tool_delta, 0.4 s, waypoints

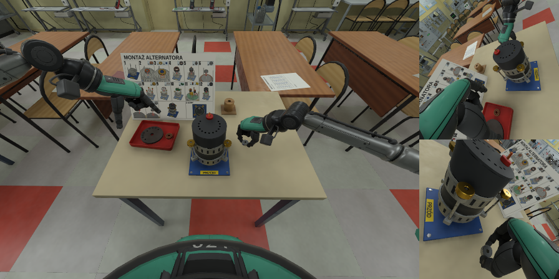R 138 466 361, 0 100 1, -74 -1 67, 9, tips 15 29 124, 16 62 125, 6 45 62, -10 42 56, -22 41 51. L -211 314 338, 0 100 -1, -83 0 -56, 72, tips 15 12 123, 15 -105 124, 6 -43 74, -10 -40 66, -22 -39 59. Base. Head 0 48. Camera 1366, 0 78 63, 100 0 0

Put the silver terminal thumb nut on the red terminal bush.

R511515349500501450491t502517494i502483494m500500500r500500500l500500500 L500500500500500500499t500500500i500500500m500500499r500500500l500500499 B500500500
